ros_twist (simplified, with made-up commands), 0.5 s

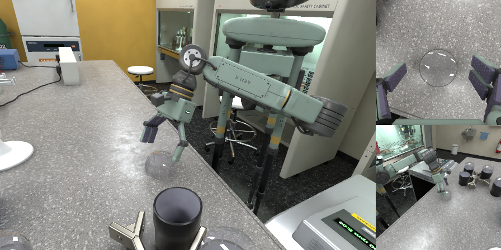R 693 -246 67, 37 -20 -91, -47 -88 0, 106. Camera 1141 -62 388, -86 -22 -45, -28 96 7

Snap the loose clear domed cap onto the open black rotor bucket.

twist: {linear: {x: 0.002, y: -0.001, z: -0.077}, angular: {x: 0.00, y: 0.00, z: 0.00}}
gripper: {position: 0.103}
